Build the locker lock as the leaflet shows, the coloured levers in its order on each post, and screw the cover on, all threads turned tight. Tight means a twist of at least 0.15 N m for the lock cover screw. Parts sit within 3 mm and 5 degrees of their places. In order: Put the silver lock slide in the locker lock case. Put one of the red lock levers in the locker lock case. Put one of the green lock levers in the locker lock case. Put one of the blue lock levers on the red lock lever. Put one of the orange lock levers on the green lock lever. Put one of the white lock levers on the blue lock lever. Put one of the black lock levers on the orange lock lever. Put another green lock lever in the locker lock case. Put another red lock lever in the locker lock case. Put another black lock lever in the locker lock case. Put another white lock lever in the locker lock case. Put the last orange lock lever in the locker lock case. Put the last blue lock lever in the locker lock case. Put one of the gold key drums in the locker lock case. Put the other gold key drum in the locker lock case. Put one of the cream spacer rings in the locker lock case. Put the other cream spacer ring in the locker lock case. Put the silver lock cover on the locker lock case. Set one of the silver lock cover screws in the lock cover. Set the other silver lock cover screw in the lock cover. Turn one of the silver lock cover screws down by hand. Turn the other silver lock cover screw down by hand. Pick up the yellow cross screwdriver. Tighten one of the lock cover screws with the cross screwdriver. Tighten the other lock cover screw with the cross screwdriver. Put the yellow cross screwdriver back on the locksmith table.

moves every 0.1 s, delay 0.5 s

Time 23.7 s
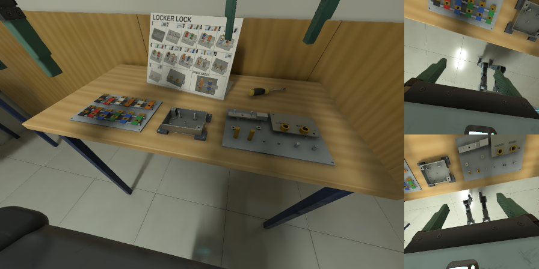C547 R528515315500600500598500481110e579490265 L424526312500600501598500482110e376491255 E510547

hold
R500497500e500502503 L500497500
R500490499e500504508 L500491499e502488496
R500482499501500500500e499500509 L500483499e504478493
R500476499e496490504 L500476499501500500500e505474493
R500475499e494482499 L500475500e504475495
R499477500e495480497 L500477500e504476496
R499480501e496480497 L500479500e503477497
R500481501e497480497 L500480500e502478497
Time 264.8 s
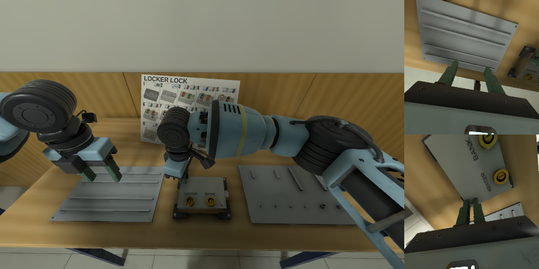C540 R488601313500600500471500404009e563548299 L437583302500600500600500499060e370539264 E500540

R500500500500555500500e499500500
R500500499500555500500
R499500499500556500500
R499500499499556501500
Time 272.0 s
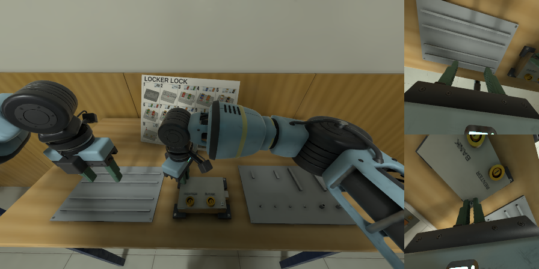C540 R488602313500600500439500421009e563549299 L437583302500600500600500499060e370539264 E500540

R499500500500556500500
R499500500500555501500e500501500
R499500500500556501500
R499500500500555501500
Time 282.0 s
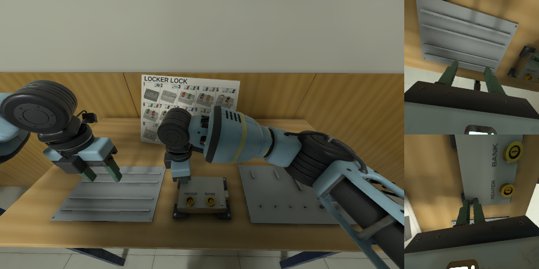C540 R488602313501600500510500401009e562557298 L437583302500600500600500499060e370539264 E500540

R500500500500444500500
R500500500500444500500e502496500
R500501500500444500500
R500501500500445499500
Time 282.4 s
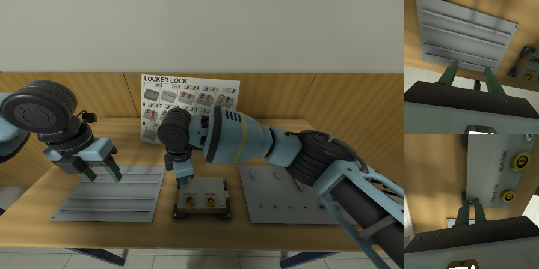C540 R488602313500600501536501407012e562557298 L437583302500600500600500499060e370539264 E500540

R500501501500445499500e499494501
R500500501500445500500
R500500501500444500500
R500501500500444500500
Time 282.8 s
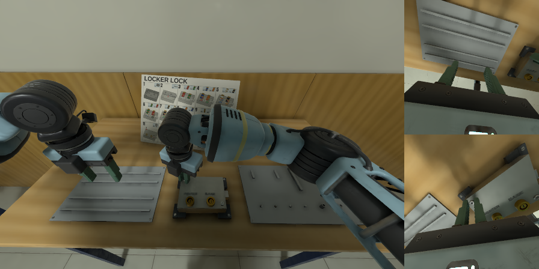C540 R488602313500600501593500464012e563555298 L437583302500600500600500499060e370539264 E500540

R500500500500444500500e501496500
R500501500501444500500
R500501501501444500500
R500501500500445499500e500496500
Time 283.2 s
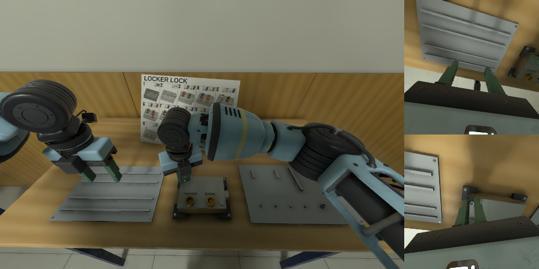C540 R488602313500600500589500545012e563553298 L437583302500600500600500499060e370539264 E500540

R501501500500445499500
R501501501500445500500
R501501500500444500500
R501501500500444500500e502497500
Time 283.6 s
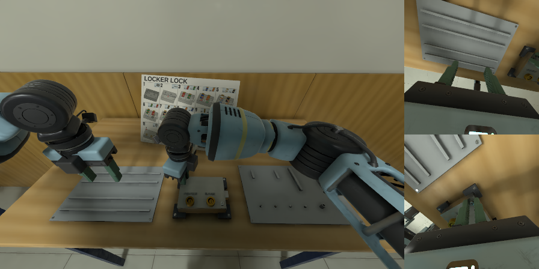C540 R488602313500600501525499597013e563552299 L437583302500600500600500499060e370539264 E500540

R501501500500445500500
R501501501501445500500
R500501501501445500500
R500501501500444500500e501497500
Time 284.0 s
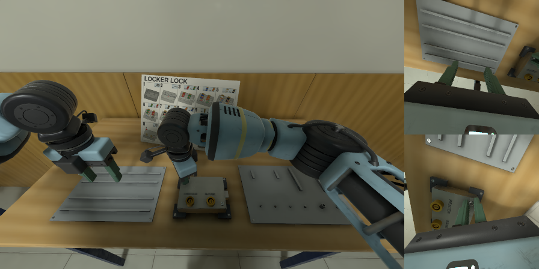C540 R488602313500600500445500583012e563551299 L437583302500600500600500499060e370539264 E500540

R500501501500445500500
R500501501501444500500
R499501500500444500500
R499501500500444500500e501497500
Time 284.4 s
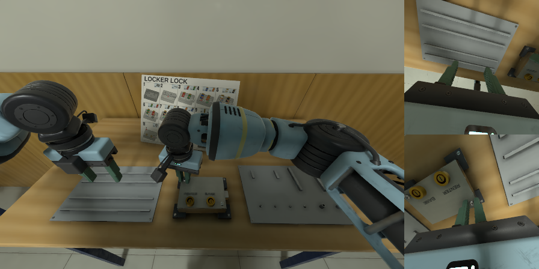C540 R488602313500600500401500515012e563550299 L437583302500600500600500499060e370539264 E500540

R500501500500450500500
R501501500500470500500
R501501500500490500487
hold
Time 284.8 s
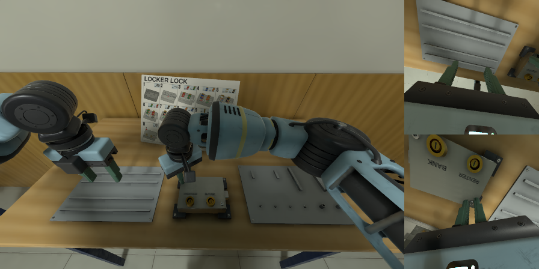C540 R488602313500600501423501436012e563550299 L437583302500600500600500499060e370539264 E500540

hold
hold
R501501500500506500500
R501501500500526500500
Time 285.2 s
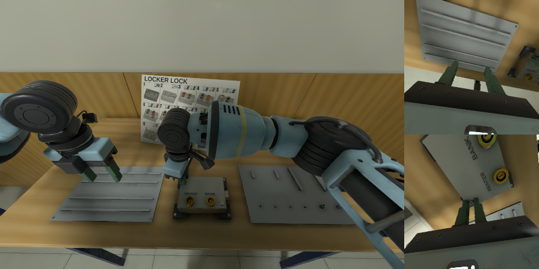C540 R488602313500600500471500404011e563549299 L437583302500600500600500499060e370539264 E500540

R501501500500546500500e500500500
R501501500500555500500
R500501499500556500500
R500501499499556500500e499501500
R500501499499556500500
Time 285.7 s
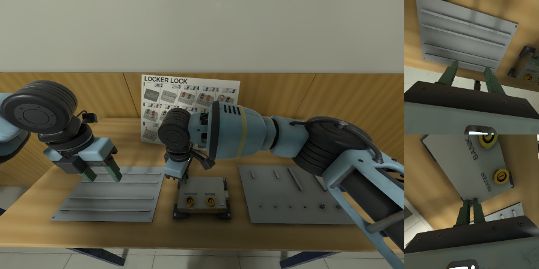C540 R488602313500600500469500405009e563549299 L437583302500600500600500499060e370539264 E500540

R500501499500556500500
R500501499500557500500
R499501499500556501500e500501500
R499501499500556501500
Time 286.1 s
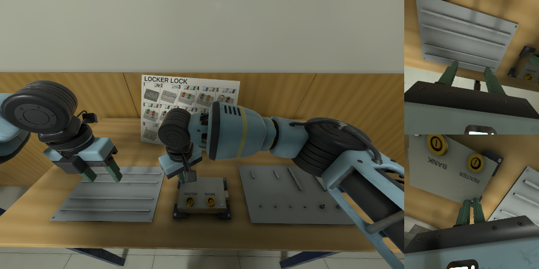C540 R488602313500600501412500452009e563550299 L437583302500600500600500499060e370539264 E500540

R499501499499556501500
R498501499500557501500e500502500
R498501499500556501500
R498501500500556501500
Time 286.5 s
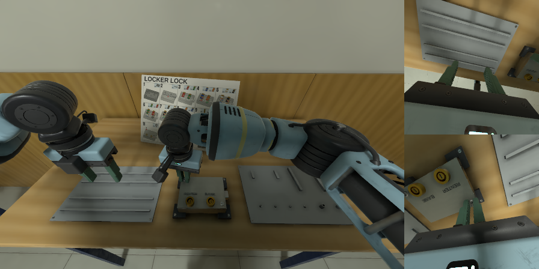C540 R488602313500600501405500532009e563551299 L437583302500600500600500499060e370539264 E500540

R498501500500556501500e499502500
R498501500500556501500
R498501501500556501500
R498501501500556500500
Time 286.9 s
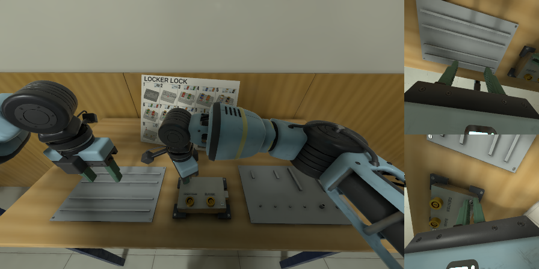C540 R488602313500600501460500592009e563551299 L437583302500600500600500499060e370539264 E500540

R498501501500556500500e498501500
R498501501501556501500
R499501502501556501500
R499501502500556501500
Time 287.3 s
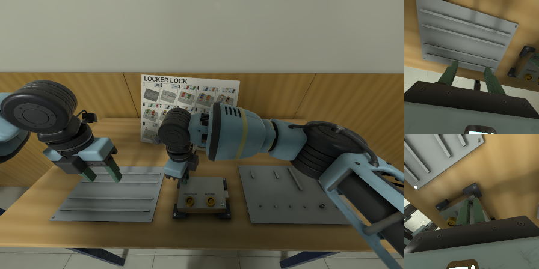C540 R488602313500600500541500591009e563552299 L437583302500600500600500499060e370539264 E500540

R499502502500557500500e498502500
R499502502500557500500
R500502502501557500500
R500502502501552500500
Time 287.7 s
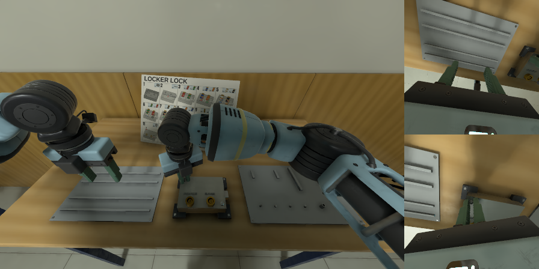C540 R488602313500600500595499531009e563553299 L437583302500600500600500499060e370539264 E500540

R500502501500531500500
R500502501500511501500
hold
hold
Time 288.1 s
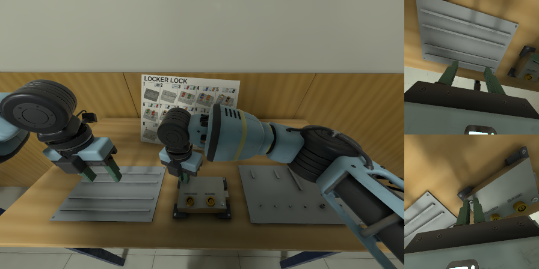C540 R488602313500600500587500451009e563554299 L437583302500600500600500499060e370539264 E500540

R500500500500500500500
hold
hold
hold
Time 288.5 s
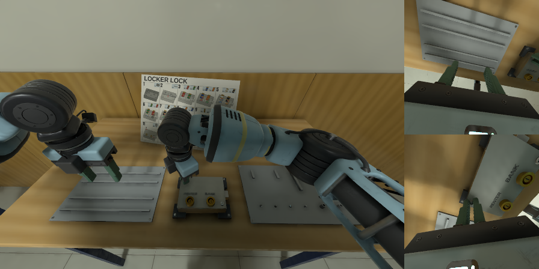C540 R488602313500600500554500416009e563556298 L437583302500600500600500499060e370539264 E500540

R500500500500500500510
R500500500500500500503
R500499500
R500492501
R501484502500500500533
R505483503500496500500
R509486505499490501500
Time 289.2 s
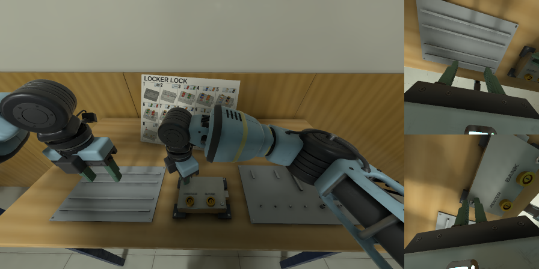C540 R488602313500600500554500416019e563556298 L437583302500600500600500499060e370539264 E500540

R513491509497484502500
R516495511496480501500
R521497514496475502500
R526496517495471502500
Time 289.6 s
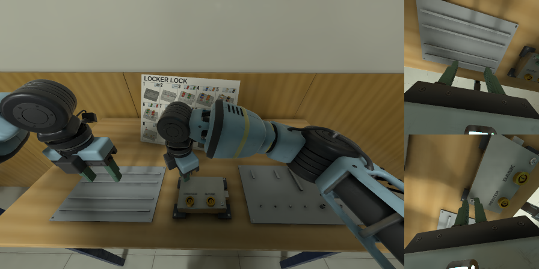C540 R488598313500600500555500416021e563554298 L437583302500600500600500499060e370539264 E500540

R529497517495469502500
R529497516495468503500e518490499
R531497514494467501500e516484499
R532496512494467499500e511482499
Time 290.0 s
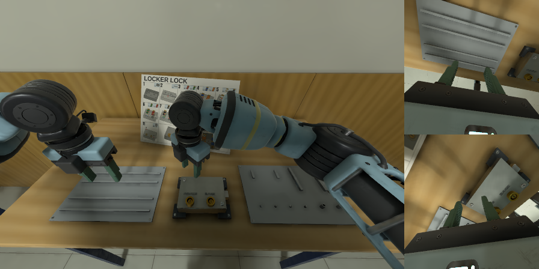C540 R494594317498600496575498433045e567553298 L437583302500600500600500499060e370539264 E500540

R533497510494467498500e511482498
R534498509495468498500e511479498
R534499508494468498500e510479497
R535499508494467498500e509481497
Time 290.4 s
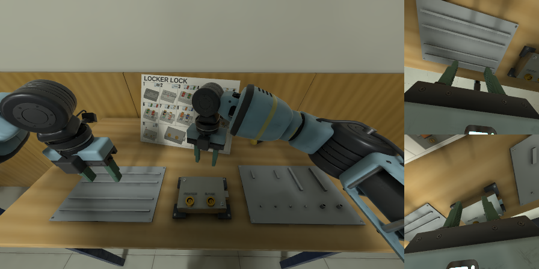C540 R507592324499599487597498475045e575551298 L437583302500600500600500499060e370539264 E500540

R535500507495468497500e510482496
R537501507496468495500e510484496
R537500506497468495500e511481495
R537502506497467495500e514485495
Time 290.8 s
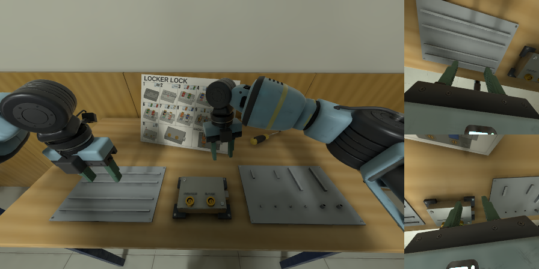C540 R522591328509598480597496524045e580543297 L437583302500600500600500499060e370539264 E500540

R534503509497467495500
R532504513497468494500
R530502521499468494500
R528503529500468494500
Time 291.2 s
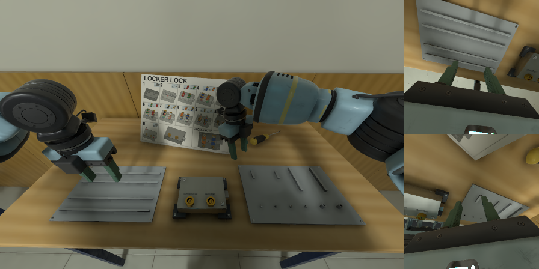C540 R540591332526595482570494572045e586533295 L437583302500600500600500499060e370539264 E500540

R524504539500467494500e503498498
R520505547501467494500e497500502
R517504551502468494500e497505503
R515505549502469494500
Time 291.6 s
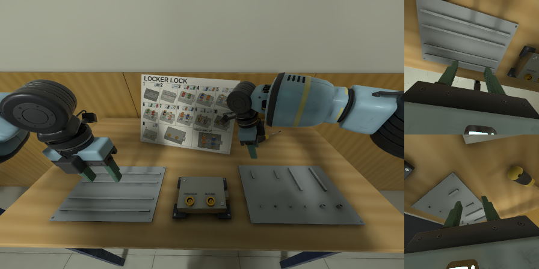C540 R553593336538592492533494594045e591532293 L437583302500600500600500499060e370539264 E500540

R511504538502476496500
R507502527502483497500
R503501514501491499500
hold
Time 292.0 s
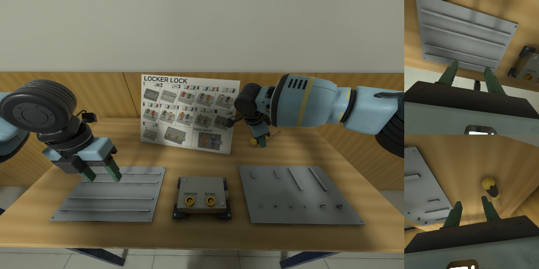C540 R565594357545588517478493597045e592532293 L437582302500600500600500499060e370538264 E500540

hold
hold
hold
hold
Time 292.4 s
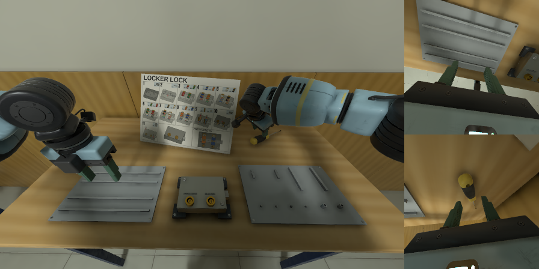C540 R568595369543585530453493588045e592534293 L437582302500600500600500499060e370538264 E500540

hold
R503507501500501500500
R506514501
R507518501499502500500
R507517501
R504517500500501501500
R501516500
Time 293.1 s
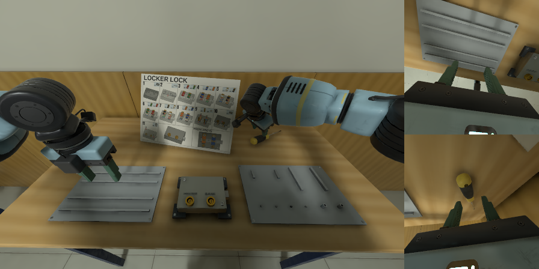C540 R568595369543585530452493588045e592534293 L437582302500600500600500499060e370538264 E500540

R500514500
R500512500
R500506500
hold
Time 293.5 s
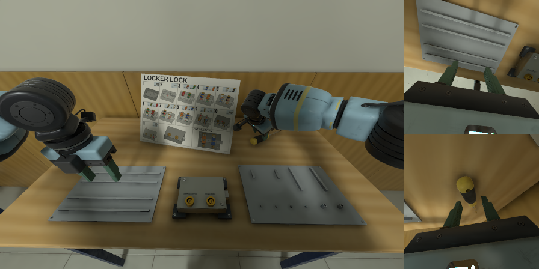C540 R571602369544585528454494589045e592538293 L437582302500600500600500499060e370538264 E500540

hold
R500500500500500500460
R500500500500500500460
R500500500500500500460
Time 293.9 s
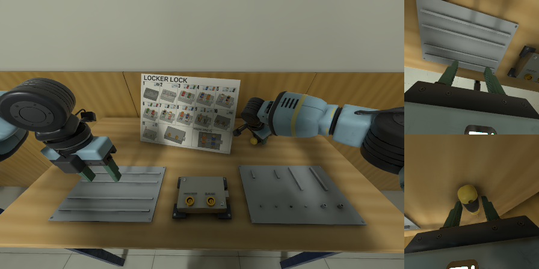C540 R571608369543586528455493589045e592541294 L437582302500600500600500499060e370538264 E500540

R500500500500500500466
R500499500
R500492500
R500484500e500488499
R502478500
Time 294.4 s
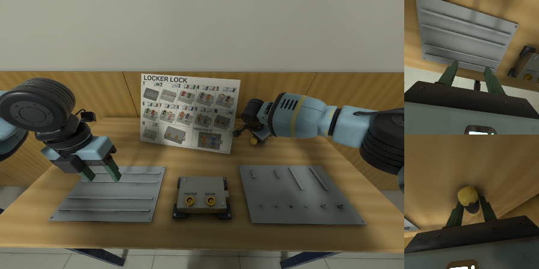C540 R571608369543586529455493589033e592541294 L437582302500600500600500499060e370538264 E500540

R506476500
R515480500
R521484501
R520490501
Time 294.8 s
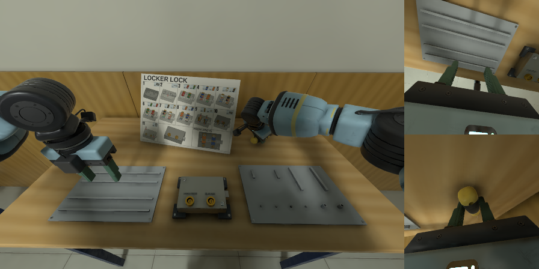C540 R571605369543586528455493589033e592539294 L437582302500600500600500499060e370538264 E500540

R515493501
R508496500500500499500
hold
R500500500
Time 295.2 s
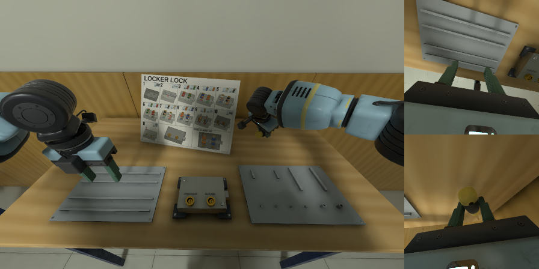C540 R576597369543586529455493589033e595536292 L437583302500600500600500499060e370539264 E500540

hold
hold
hold
hold
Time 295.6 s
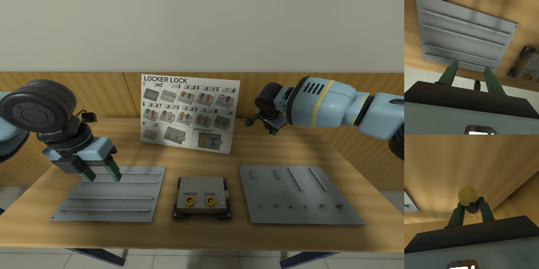C540 R581595369543586528455493589033e599535290 L437583302500600500600500499060e370539264 E500540

B497502500
B489508499
B479516498
B469524497
B464528497
B462529496
B465527496
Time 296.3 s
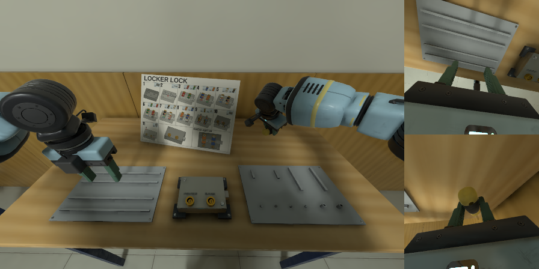C540 R581595369543586528455494589033e599535290 L437583302500600500600500499060e370538264 E500540

B472522497
B482514499
B493505500
hold
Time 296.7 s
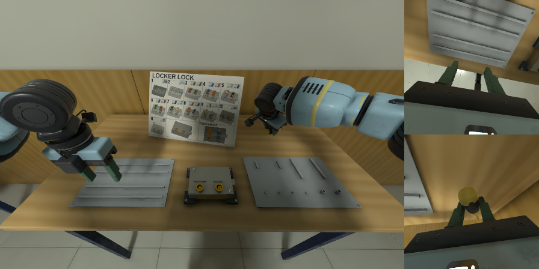C540 R581595369543586528455493589033e599535291 L437583302500600500600500499060e370539264 E500540

hold
hold
hold
hold
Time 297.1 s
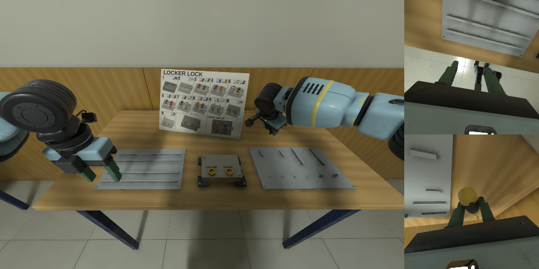C540 R581595370544585529455493589033e600535291 L437583302500600501600500499060e371539265 E500540

hold
hold
R494491494498500504500
R488481487495499509500
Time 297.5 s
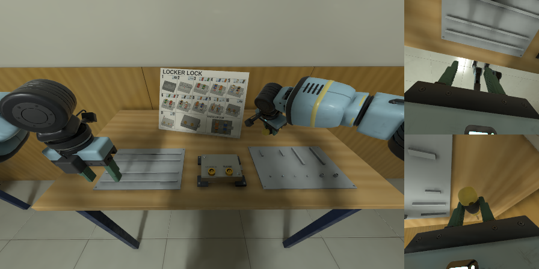C540 R581595369543586528455494589033e599535290 L437583302500600500600500499060e370538264 E500540

R482470479491499515500
R477465473489499519500
R472462470488499521500
R470462468486498522500e507489494
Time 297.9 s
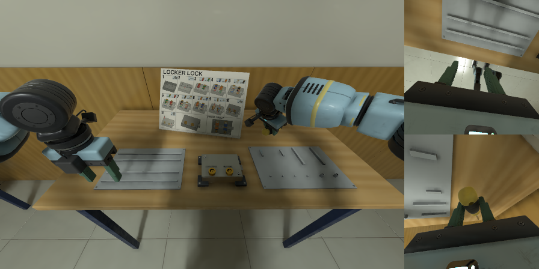C540 R581595369543586528455493589033e599535290 L437583302500600500600500499060e370539264 E500540

R469465467485498523500e507493494
R468467466485498525500e508496494
R468471465485498525500
R469474465485498525500
